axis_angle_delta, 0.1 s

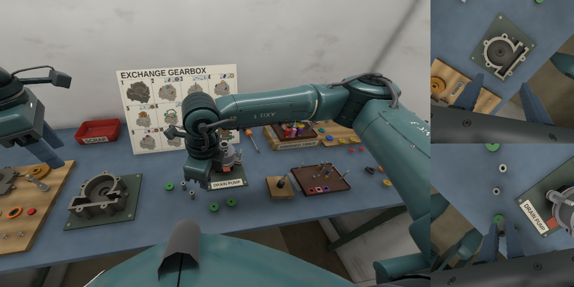R 354 -23 973, -1 0 -100, 91 -42 -1, 12. L 399 288 1087, 1 0 -100, -91 -42 -1, 58. Base. Head -9 45. Camera 110 -12 1351, 70 -11 -70, -15 -99 0

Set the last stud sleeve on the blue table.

right position: -2.0 2.5 -4.5; rotation: 0.91 0.28 0.30 0.3; gripper: 0.0
left position: 0.0 0.0 0.0
base: 0.0 0.0 0.0
